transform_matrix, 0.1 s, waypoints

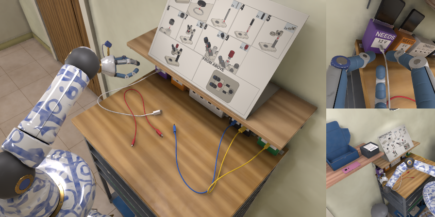R 544 425 943, 97 -17 -20, -18 -98 -4, 22, tips 0 -19 146, 16 10 147, -17 10 147. Camera 259 -422 1655, 30 60 -75, 90 -44 0
matrix: 0.187 -0.180 0.966 0.544 -0.073 -0.983 -0.169 0.425 0.980 -0.039 -0.197 0.943; gripper: 0.022; thumb: 0.000 -0.019 0.146; index: 0.016 0.010 0.147; middle: -0.017 0.010 0.147

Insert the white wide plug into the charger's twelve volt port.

matrix: 0.153 -0.162 0.975 0.539 -0.154 -0.978 -0.139 0.419 0.976 -0.129 -0.174 0.951; thumb: 0.000 -0.017 0.146; index: 0.017 0.009 0.146; middle: -0.017 0.010 0.146
